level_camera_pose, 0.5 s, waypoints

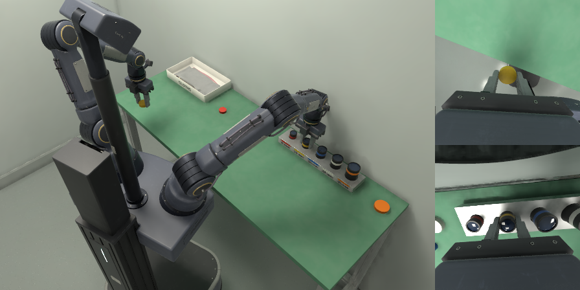R 340 1104 1078, 0 100 0, 66 0 -75, 33. L -339 1020 1253, 0 100 1, 86 1 -51, 38. Base. Camera 2002, -2 72 70, 100 2 0
R585776519500600500566500425033 L415755563500600501586501449038 B500500500

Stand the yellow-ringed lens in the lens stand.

R585776519500600500566500425045 L415755563500600501586501449028
